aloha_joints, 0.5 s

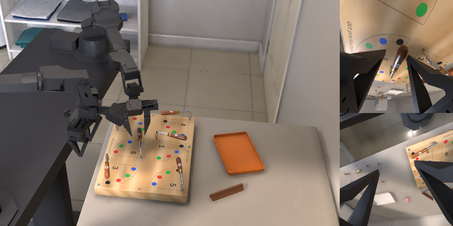R joints 29 -6 103 -2 86 29, 339 -322 197, -2 -5 -100, -1 100 -5, 66. L joints 57 50 48 -1 64 -14, 404 -56 41, 18 -26 -95, 94 33 9, 40. Camera 742 -1190 1034, -16 78 -61, 97 22 3
[0.995, 0.871, 0.839, -0.015, 1.112, -0.245, 0.61, 0.515, -0.112, 1.791, -0.039, 1.504, 0.503, 1.00]

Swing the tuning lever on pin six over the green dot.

[0.993, 0.879, 0.843, -0.010, 1.094, -0.267, 0.37, 0.515, -0.112, 1.792, -0.039, 1.504, 0.503, 1.00]
